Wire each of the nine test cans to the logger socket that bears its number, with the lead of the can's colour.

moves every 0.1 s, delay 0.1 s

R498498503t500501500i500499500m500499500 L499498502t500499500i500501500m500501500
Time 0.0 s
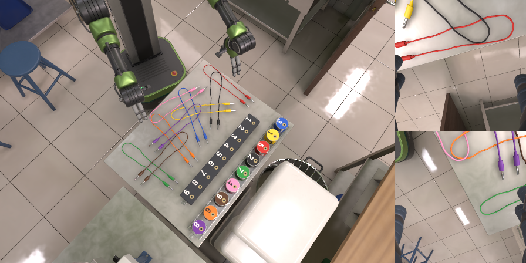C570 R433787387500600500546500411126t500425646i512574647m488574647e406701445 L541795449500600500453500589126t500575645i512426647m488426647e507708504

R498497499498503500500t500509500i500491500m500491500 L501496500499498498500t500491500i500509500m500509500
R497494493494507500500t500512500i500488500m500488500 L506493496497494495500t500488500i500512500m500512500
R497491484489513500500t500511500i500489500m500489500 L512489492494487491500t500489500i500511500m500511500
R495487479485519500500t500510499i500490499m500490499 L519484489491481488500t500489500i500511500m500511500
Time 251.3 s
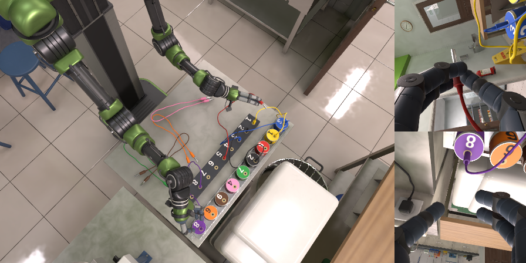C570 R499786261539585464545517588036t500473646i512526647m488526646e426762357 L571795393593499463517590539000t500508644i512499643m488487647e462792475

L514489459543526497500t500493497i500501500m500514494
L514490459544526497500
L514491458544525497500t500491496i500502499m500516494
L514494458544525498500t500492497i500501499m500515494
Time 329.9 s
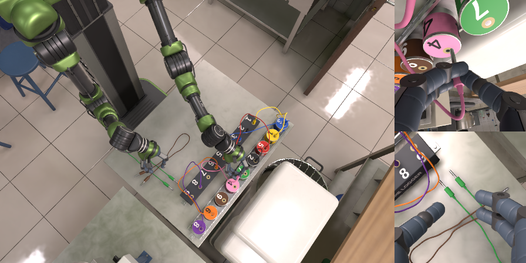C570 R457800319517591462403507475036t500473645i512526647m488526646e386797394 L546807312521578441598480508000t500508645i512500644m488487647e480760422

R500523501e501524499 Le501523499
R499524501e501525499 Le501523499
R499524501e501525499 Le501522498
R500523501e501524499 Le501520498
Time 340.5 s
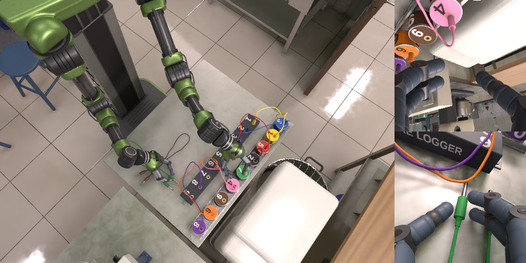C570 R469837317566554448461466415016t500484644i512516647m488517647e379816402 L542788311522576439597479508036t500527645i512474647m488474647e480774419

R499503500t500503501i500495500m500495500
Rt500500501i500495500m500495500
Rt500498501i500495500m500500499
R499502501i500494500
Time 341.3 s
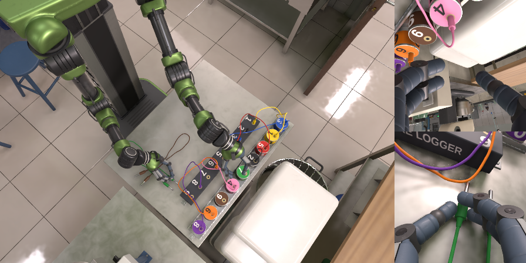C570 R469838316566554448461466415004t500488645i512505646m488514646e379816402 L543788311522577439597479508036t500527645i512474647m488474647e480774419

Rt500520489i500488493m500478491
Rt500518490i500491495m500477490
hold
hold
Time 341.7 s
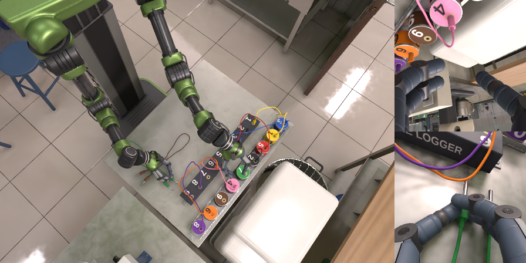C570 R469838316566554448461465415000t500493643i512499642m488514647e379816402 L542788311522577439597479508036t500527645i512474647m488474647e480774419

R497500503
R494497506501501500500
R488491511503502500500t500516492m500476489
R485483514505503500500
R488470513511508501500t500511495i500496498m500480491
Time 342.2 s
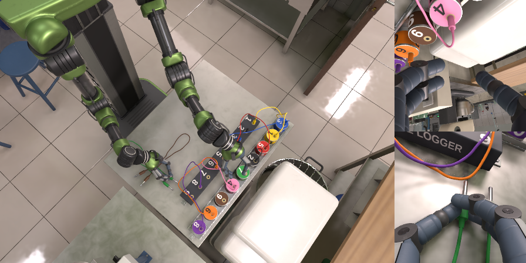C570 R467837318565555448460467415000t500493643i512499642m488514647e378816404 L543789310522577439597479508036t500527645i512474647m488474647e480774419

R494460510517513501500t500505498i500500501m500485494
R504451505525518501500t500504499i500502501m500487495
R511448501531522502500
R517445497534525502500t500507497i500500499m500486494
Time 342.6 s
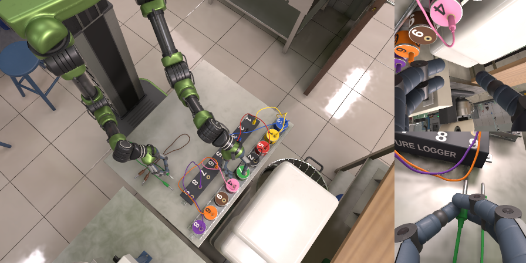C570 R464825321558565450449481416000t500491644i512500643m488513647e379816402 L542788311522577439597479508036t500527645i512474647m488474647e480774419

R520446496536527502500t500510496i500497499m500484494
R525448495536527502500t500512494i500495497m500483492
R530453493537527502500t500514493i500494497m500481491
R537461491537527502500t500516492i500492496m500479490
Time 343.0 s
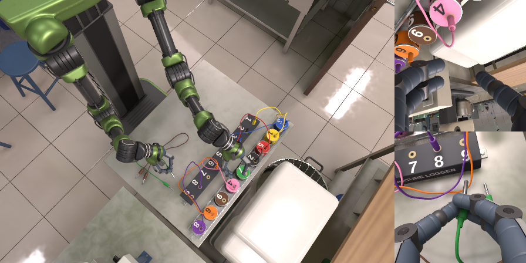C570 R471808320544583466426511434000t500491644i512500643m488513647e392812385 L543788310522577439597479508036t500527645i512474647m488474647e480774419

R544469489537527501500t500518491i500491496m500477489
R549477488536527501500t500517491
R551482488536527501500t500517491m500476488
R553488488536527502500i500492495
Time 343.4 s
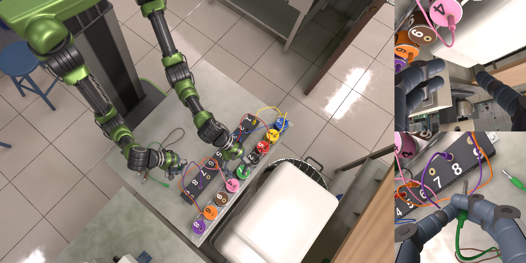C570 R485797316535593492410531470000t500492643i512498642m488513647e406803369 L543788310522577439597479508036t500527645i512474647m488474647e480774419

R552495487536528502500
R550508488536528501500
R545521489534527501500
R533535491529524501500
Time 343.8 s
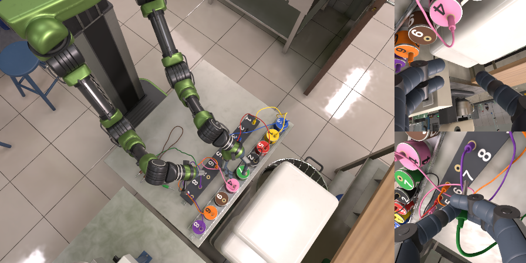C570 R500794312534592518406533509000t500492643i512498642m488513647e417792360 L543788310522577439597479508036t500527645i512474647m488474647e480775419

R521543494523519501500
R509544498517514500500
R503539500512510500500
R500528501508506500500t500515493i500494497m500477489
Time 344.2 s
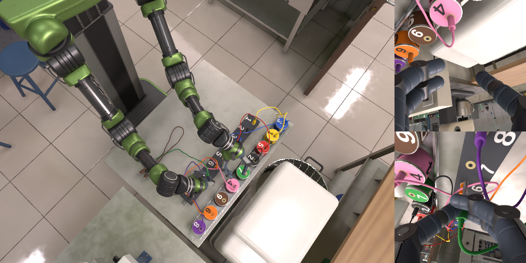C570 R512805309541583538413523543000t500492643i512498642m488513647e419790358 L543788310522577439597479508036t500527645i512474647m488474647e480775419

R499518501505504500500t500512494i500499499m500485494
R499509501t500507497i500502501m500489496
R499504501
hold
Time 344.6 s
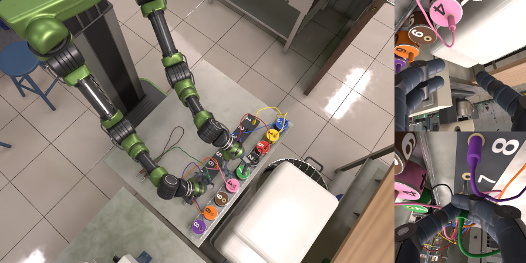C570 R512815309544579543416519551000t500492643i512499642m488513647e418791359 L542788311522577439597479508036t500527645i512474647m488474647e480775419

hold
hold
R500497501
R500495501
hold
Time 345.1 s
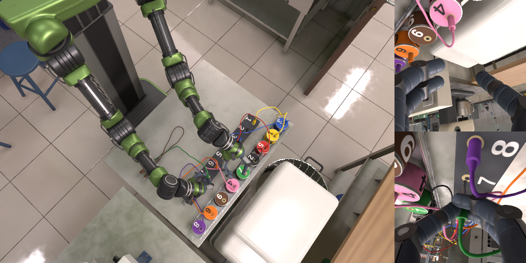C570 R512816309544579543416519552000t500492643i512500643m488514647e417792359 L542788310522577439597479508036t500527645i512474647m488474647e480775419

hold
hold
hold
R501502503500497503500
R503506505499494505500
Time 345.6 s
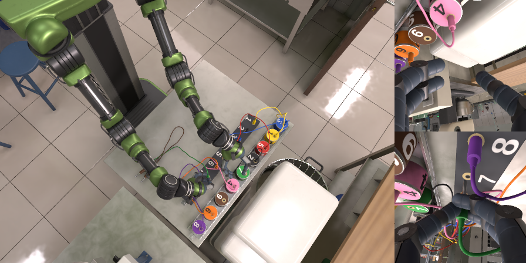C570 R512815309544579543416519552000t500492643i512500643m488514647e418791359 L542788310522577439597479508036t500527645i512474647m488474647e480775419

R504508507
R504507507
R503505506
R502505505
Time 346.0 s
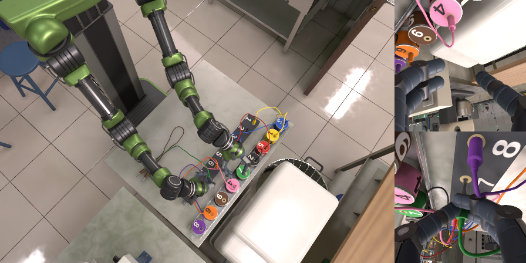C570 R513817310538581545413515547000t500492643i512500643m488514647e420789358 L543788310522577439597479508036t500527645i512474647m488474647e480775419

R500505504
R500506502
R499506501
R499506501
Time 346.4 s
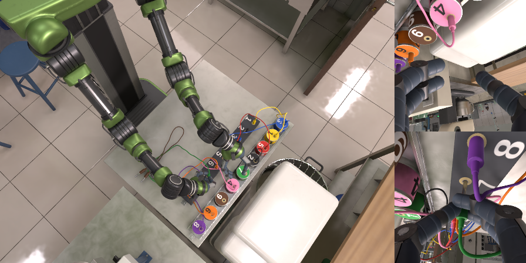C570 R514819311538581545413515547000t500492643i512500643m488514647e420790359 L542788310522577439597479508036t500527645i512474647m488474647e480775419

R499505501
R500504501
R500504501
R500505501t500510496i500498499m500486495
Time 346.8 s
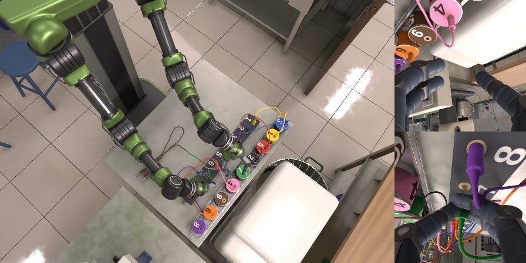C570 R513821311538581545413515547000t500492643i512500643m488514647e419790359 L542788310522577439597479508036t500527645i512474647m488474647e480775419

R500507502t500512494i500496498m500484493
R500508502t500514493i500494497m500482493
R499506502t500516491i500493496m500480491
Rt500518490i500491495m500478490
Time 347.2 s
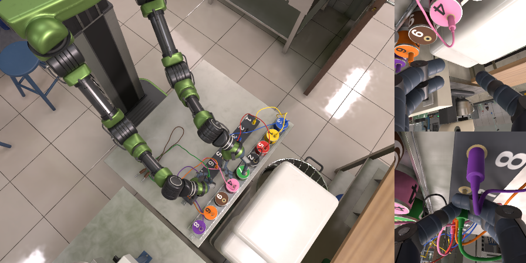C570 R514823311538581545413515547000t500493643i512499643m488514647e419790359 L542788311522577439597479508036t500527645i512474647m488474647e480775419

Rt500519489
hold
hold
R500501502t500516492i500494497m500480491
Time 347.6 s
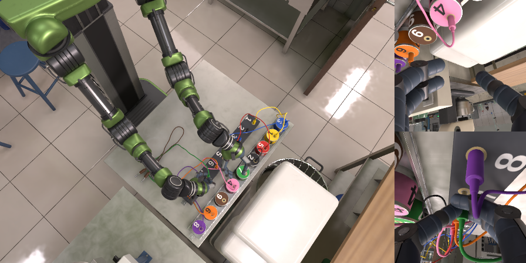C570 R513823311539581545413515547000t500494642i512498642m488514647e419790359 L542788311522577439597479508036t500527645i512474647m488474647e480775419

R500499502499499500500t500506497i500503501m500488495
R500495503498498501500t500495502i500513504m500498499
R501490504496497501500t500491503i500516504m500501499
R502486505494496501500t500490503i500517504m500501499
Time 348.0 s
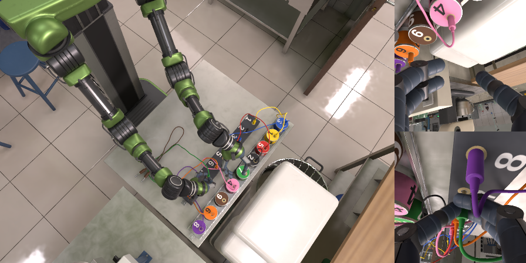C570 R513823311537582544412515546001t500491643i512504644m488514647e420790359 L543788310522577439597479508036t500527645i512474647m488474647e480775419

R502485505494496501500t500491502i500513503
R500489504495497501500t500496501i500506502
Rt500499500i500501500
Rt500502499i500498499
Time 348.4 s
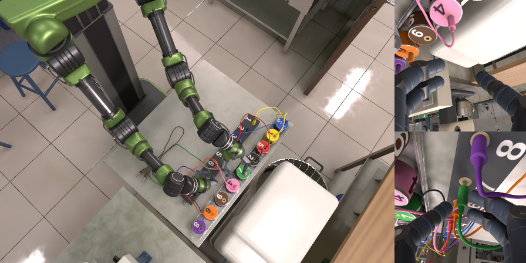C570 R514819312535585540410517541017t500482646i512518647m488515646e421790360 L542788311522577439597479508036t500527645i512474647m488474647e480775419

R500499501i500497499
Rt500501500
hold
Rt500504500i500495500m500496500
Rt500505500
Rt500505500i500495500m500496500
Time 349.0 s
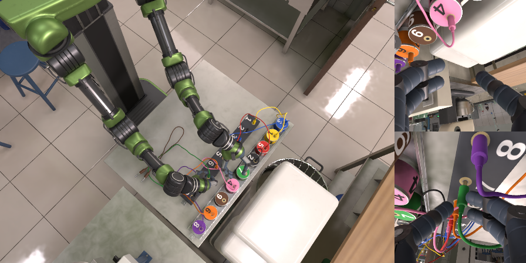C570 R514819312534585540410517541014t500484645i512514646m488515646e421790360 L543788310522577439597479508036t500527645i512474647m488474647e480775419

Rt500505500i500495500m500495500
Rt500505500i500495500m500495500
Rt500505500i500495500
Rt500505500i500495500m500495500
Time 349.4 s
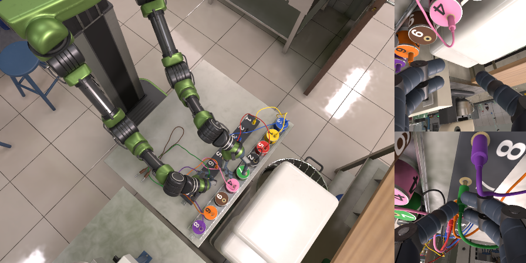C570 R514819312534585540410517541003t500489645i512509647m488510647e421790360 L543788310522577439597479508036t500527645i512474647m488474647e480775419

Rt500499500i500494500m500500499
Rt500499499i500493499m500500499
Rt500505498i500496498m500496498
R501501502t500521489i500485491m500484493
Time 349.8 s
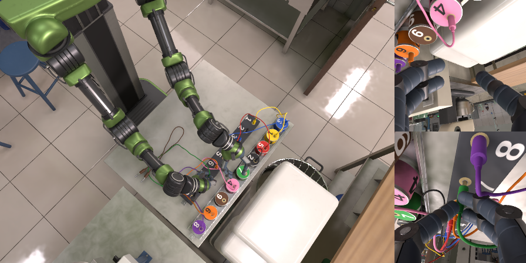C570 R514818312534585540410517541000t500490646i512505648m488509646e421790359 L542788310522577439597479508036t500527645i512474647m488474647e480775419

R501503502t500534478i500475484m500473486
R500507502i500478486
R499512502t500530478i500479486m500471484
R499517503t500532476i500477485m500468482
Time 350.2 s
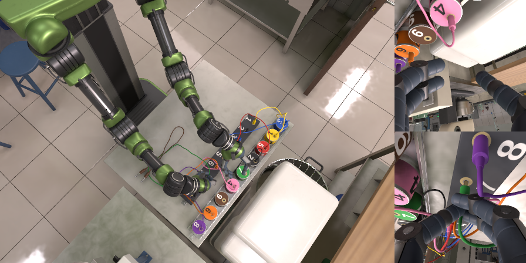C570 R514819312535585540410518541000t500497643i512499644m488508646e421790359 L542788311522576439597479508036t500527645i512474647m488474647e480775419

R499522504t500532475i500476484m500468480
R499523505t500530477i500479486m500469482
R499519506
R499516506t500531477m500468481
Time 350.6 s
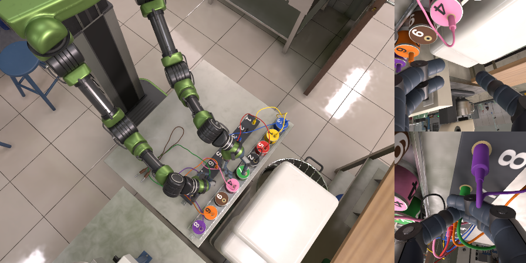C570 R514822312536584540411519541000t500498642i512494641m488508646e420790360 L542788311522576439597479508036t500527645i512474647m488474647e480774419

R500509505t500531476i500482487
R500502504m500467480
R500497504
R500494504
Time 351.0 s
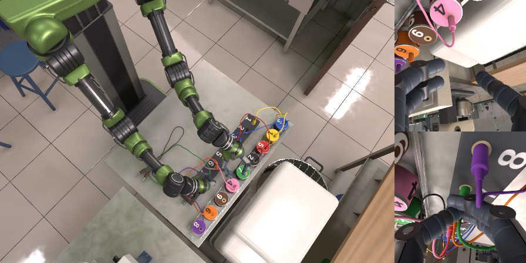C570 R514822312535585540411518541000t500498642i512494641m488508646e420790360 L542789310522577439597479508036t500527645i512474647m488474647e480774419

R500493504
hold
hold
R500497503t500530477i500483488m500469481 L499498505497499502500
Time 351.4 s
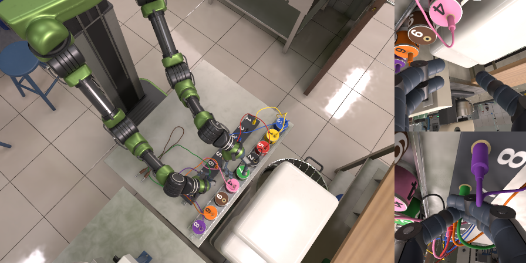C570 R514821312534585540410517541000t500498642i512494641m488508646e420790360 L543789310522577440597479508036t500527645i512474647m488474647e480775419

R500499503t500516489i500496496m500482490 L499498509493496505500
Rt500490501i500519503m500504498 L499499515487492510500
R500498503t500475504i500529505m500517500 L499499520481488515500
R499493502t500472504i500531504m500519500 L499501526474484521500
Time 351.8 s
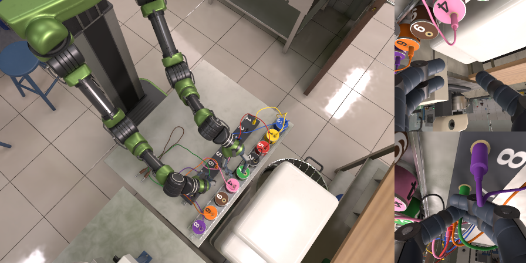C570 R514821312535585540410517541000t500497641i512499641m488510646e420790360 L542788313520572434598487515036t500527645i512474647m488474647e480777421

R497486500t500472504i500532504m500517501 L499501531468480525500
R494474495t500490501i500516502m500508501 L498502535465477528500
R490462492497498499500t500499500i500504500m500502500 L497502535464476530500
R480455491489490497500i500497500 L497501536465475530500
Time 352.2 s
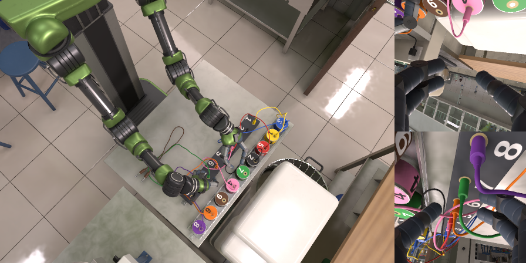C570 R513816311534585540410517541042t500469646i512531647m488527646e421790359 L542788323519550416590525536036t500527645i512474647m488474647e479789432

R470455493480480495500t500503500i500495500m500499500 L497501536465475531500
R461466496471472493500 L496501536465474531500
R456479498466467492500 L496502536466473532500
R453491499463465491500 L496502536466473533500
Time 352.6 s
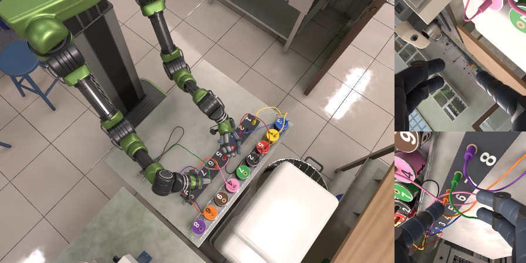C570 R505803308532590529406527520037t500473645i512527647m488527646e418790357 L541788333531526408565565540036t500527645i512474647m488474647e474800445

R452498499463464490500 L496502536467472533500
R451504499463464490500 L496502536468472534500
R452509499463464490500 L495502535469472534500
R454515500463464491500 L496501535470472535500
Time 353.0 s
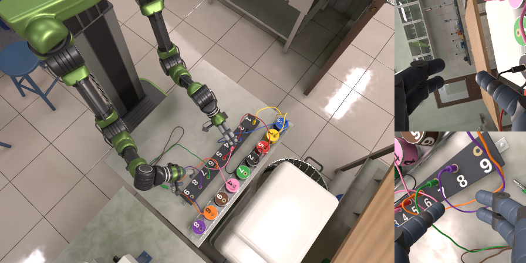C570 R488802307536593502412535467036t500473645i512526647m488526646e409798362 L541789345554507416522595523036t500527645i512474647m488474647e469807455

R457521500462463491500 L496501536471471536500
R461527500462463491500 L497502537472471537500
R466533499462464491500 L497502537473471538500
R470539499463464491500 L497502537474472538500
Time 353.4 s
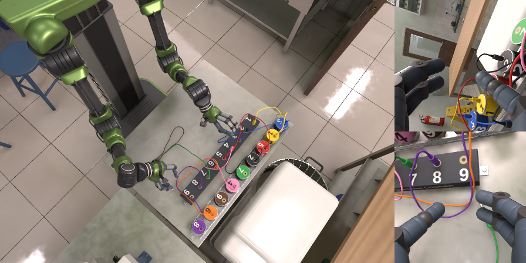C570 R472809306552582478444513418036t500473645i512526647m488526646e398806370 L540790359578511438473595484036t500527645i512474647m488474647e465810461

R474543500464466491500 L497502537476472538500
R479544501469469492500 L498502537478473539500
R483541501474475493500 L498502537479474540500
R488533500482482495500 L499502537480474540500
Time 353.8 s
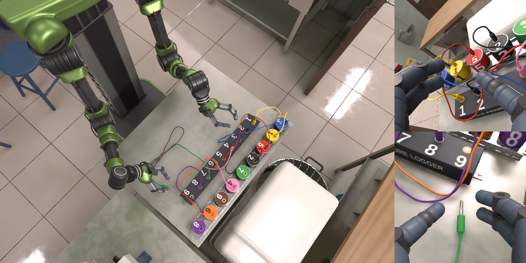C570 R465822306568567471476484404036t500473645i512526647m488526646e389811379 L539791370585531457449571451036t500527645i512474647m488474647e465811463

R493523501488489497500 L499503537482475540500
R496512501493494499500 L499503538484475541500
L500503538485476541500
L500503538487477541500
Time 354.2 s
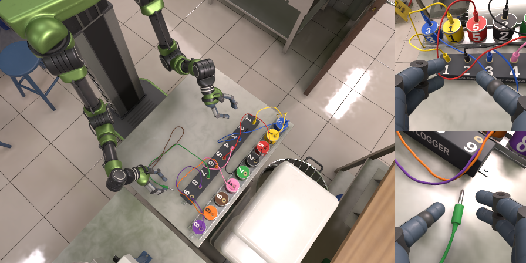C570 R461831305576559473491467406036t500473645i512526647m488526646e386812382 L539793384570566472444525421036t500527645i512474647m488474647e469810464

L500504537488478540500
L500504534491481537500
L500503529493484532500
L500502522495489523500
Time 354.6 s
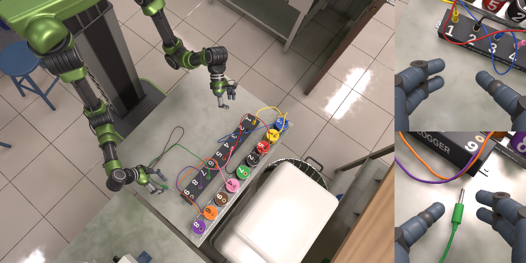C570 R461832306576559473492467406036t500473645i512526647m488526646e386812382 L538795396540588475462492408036t500527645i512474647m488474647e476809466

L500501515497492515500
L499501509498496508500
L499500504
hold
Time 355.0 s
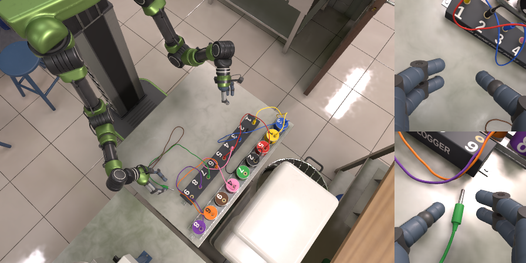C570 R462832306576559472492467406036t500473645i512526647m488526646e386812382 L538796401526593475472483406036t500527645i512474647m488474647e480808468

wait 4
R500499500
hold
hold
hold
R498506500500500499500t500504500i500496500m500496500
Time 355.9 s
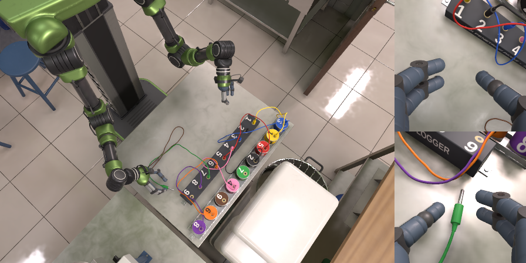C570 R462831305576559472491467406036t500473645i512526647m488526646e386812382 L538796401526593475473482406036t500527645i512474647m488474647e480808468

R498513499t500505500i500495500m500495500
R497518500t500505500i500495500
R498516500t500505500i500495500m500495500
R499512501t500505500i500495500m500495500
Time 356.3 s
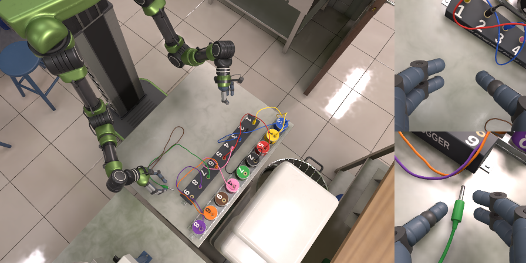C570 R461835305577558473491467406028t500477645i512522647m488522646e386813383 L538796401526593475473482406036t500527645i512474647m488474647e480808468

Rt500505500i500495500
Rt500504500i500495500m500495500
R499505499t500503501i500495500m500495500
R499504499t500503501i500495500m500495500
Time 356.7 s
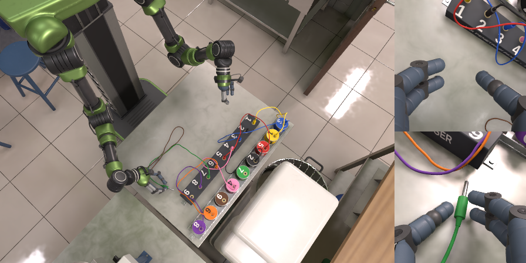C570 R461837305577558473491467406016t500484645i512517647m488518646e386813383 L538796401526593475473482406036t500527645i512474647m488474647e480808468

Rt500502501i500495500m500495500
Rt500503501i500495500m500495500
Rt500498501i500495500m500500499
Ri500495500
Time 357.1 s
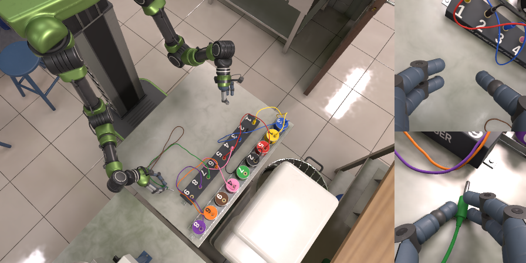C570 R461837305577558473491467406008t500488645i512512647m488514647e385813383 L538796401526593475473482406036t500527645i512474647m488474647e480808468

R500502500i500494500
Rt500504499i500497499m500495499
Rt500513494i500491495m500487496
Rt500521489i500486492m500481493
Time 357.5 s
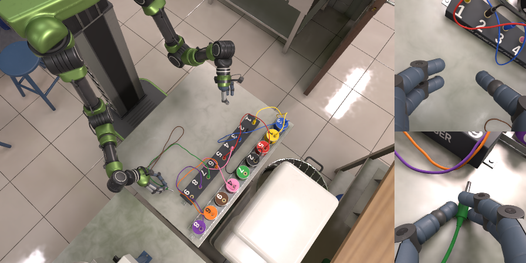C570 R461838305577558473491467406004t500489645i512506647m488515646e386813383 L538796401526593475473482406036t500527645i512474647m488474647e480808468

R499501501500500500500t500522488i500486491m500479491
Rt500519490i500489494m500478491
Rt500517491m500477490
Ri500491495
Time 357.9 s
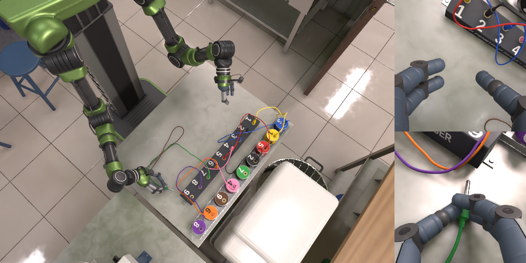C570 R461838305577558472491467406000t500494643i512499643m488515647e385813383 L538796401526593475473482406036t500527645i512474647m488474647e480808468

hold
R500500499500501500500
R501499496500503500500
R504495490501507500500
R508489483501511500500
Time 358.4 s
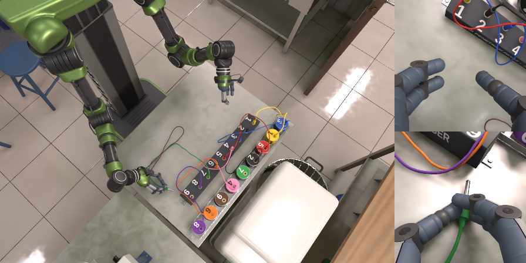C570 R461838304576558471489467406000t500494643i512499643m488515647e385813383 L538796401526593475473482406036t500527645i512474647m488474647e480808468

R514479476499512501500t500514493i500493496m500478490
R519469472497511502500t500508497i500497499m500483493
R521456474491503505500t500504499i500501500m500487495
R521444483483491509500
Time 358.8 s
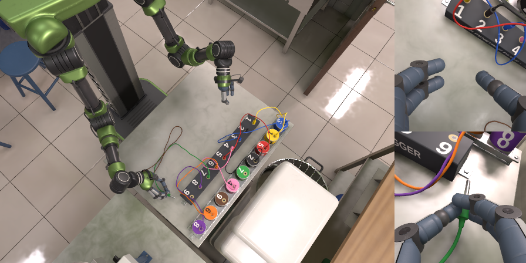C570 R465832297572558462479466408000t500493643i512500643m488515647e388811380 L538796401526593475473482406036t500527645i512474647m488474647e480808468

R521438494473481513500
R523439502465476514500i500499500m500487495
R530447509461473515500
R540457514460471516500
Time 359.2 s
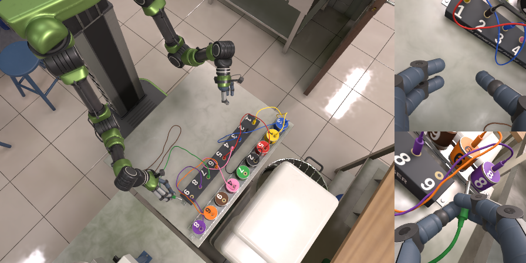C570 R474811293571555457503437423000t500492644i512501644m488514647e395807371 L538796401526593475473482405036t500527645i512474647m488474647e480808468

R549466517460470518500
R554472518462469521500
R556475518464469524500t500507497m500487495
R556477518467469526500t500508497i500497499m500486495
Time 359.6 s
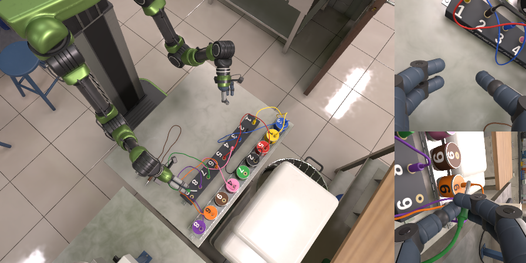C570 R491799298575552459541415466000t500492644i512501644m488514647e407803370 L538796401526593475473482405036t500527645i512474647m488474647e480808468

R557479519471469529500t500510496i500496498m500484494
R557480519474470531500t500513494i500494497m500482493
R559481519476471532500t500515492i500493496m500480491
R560483519477471532500t500517491i500491495m500478490
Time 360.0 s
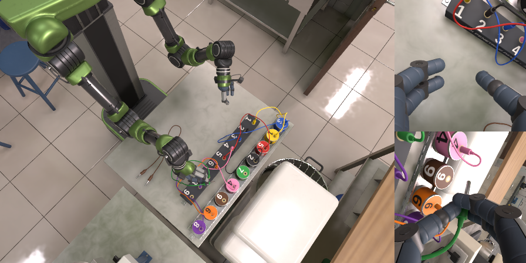C570 R508793303570562465569428509000t500492644i512500643m488514647e424793369 L538796401526593475473482405036t500527645i512474647m488474647e480808468

R561487520476471530500t500519489i500490494m500477488
R561491521473469527500t500518490
R560499521471467525500m500476488
R559508520469466523500
